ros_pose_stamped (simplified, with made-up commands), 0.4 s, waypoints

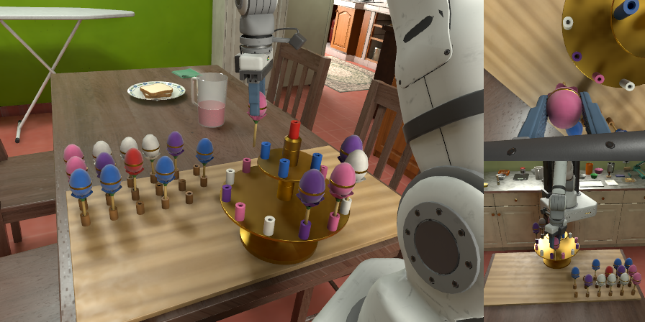R 536 -308 249, -9 -4 -100, -43 90 0, 39. Base. Camera 77 297 535, 55 -68 -49, -75 -66 7
pose: {position: {x: 0.5357, y: -0.3078, z: 0.2489}, orientation: {x: 0.219, y: -0.974, z: 0.011, w: 0.048}}
gripper: {position: 0.0387}
base: {forward: 0.0000, left: 0.0000, turn_left: 0.000}

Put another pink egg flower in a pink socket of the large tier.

pose: {position: {x: 0.3779, y: -0.3464, z: 0.2745}, orientation: {x: 0.219, y: -0.974, z: 0.010, w: 0.051}}
gripper: {position: 0.0354}
base: {forward: 0.0001, left: 0.0000, turn_left: 0.000}
